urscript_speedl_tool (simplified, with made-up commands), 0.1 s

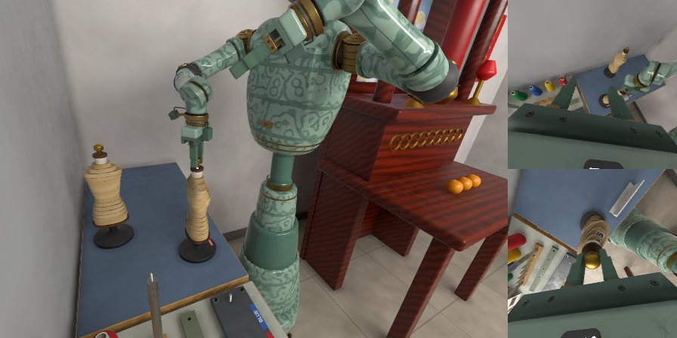R -152 328 739, 0 100 0, 22 1 98, 27. L -22 32 502, -76 64 5, 6 -1 100, 58. Base. Camera 1485, 3 42 91, 100 -8 0

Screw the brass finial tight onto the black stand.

right: speedl(in_tool([0.006, -0.001, 0.002, 0.00, 0.00, 0.00]), a=5)
right: rq_move(255)
left: speedl(in_tool([0.000, 0.000, 0.000, 0.00, 0.00, 0.00]), a=5)
left: rq_move(120)
set_base([0.000, 0.000, 0.00])
